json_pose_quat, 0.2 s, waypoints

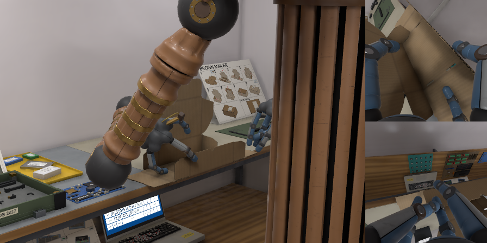R 627 -397 870, 22 35 -91, 47 78 41, 0, tips 0 28 160, 32 5 189, -1 35 190, -32 4 190. L 684 -61 873, 22 -73 -65, -97 -25 -5, 151, tips 0 86 179, 85 0 179, 0 -85 179, -74 0 178. Base. Camera -885 924 1412, 82 -53 -23, -54 -84 1
{"right": {"position": [0.627, -0.397, 0.870], "rotation": [0.059, 0.261, 0.942, 0.202], "gripper": 0.000, "thumb": [0.000, 0.028, 0.160], "index": [0.032, 0.005, 0.189], "middle": [-0.001, 0.035, 0.190], "ring": [-0.032, 0.004, 0.190]}, "left": {"position": [0.684, -0.061, 0.873], "rotation": [0.240, 0.712, -0.563, 0.345], "gripper": 0.151, "thumb": [0.000, 0.086, 0.179], "index": [0.085, 0.000, 0.179], "middle": [0.000, -0.085, 0.179], "ring": [-0.074, 0.000, 0.178]}, "base": [0.000, 0.000, 0.000]}

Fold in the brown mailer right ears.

{"right": {"position": [0.632, -0.399, 0.840], "rotation": [0.056, 0.253, 0.944, 0.203], "thumb": [0.000, 0.029, 0.159], "middle": [-0.001, 0.033, 0.189], "ring": [-0.032, 0.003, 0.190]}, "left": {"position": [0.682, -0.062, 0.859], "rotation": [0.248, 0.711, -0.562, 0.342], "gripper": 0.136, "thumb": [0.000, 0.085, 0.179], "middle": [0.001, -0.080, 0.180], "ring": [-0.130, 0.005, 0.163]}}
